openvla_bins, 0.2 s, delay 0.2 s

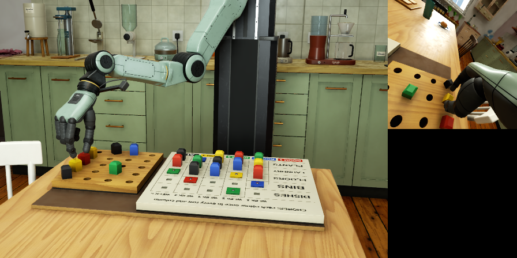R -321 58 1253, 0 97 24, -49 20 -85, 17, tips 20 31 148, 20 82 150, 8 52 89, -13 48 79. Camera 463, 1 -97 -25

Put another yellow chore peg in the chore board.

128 128 128 128 128 128 39 128 128 128 128 128 128 128 128 128 128 128 128
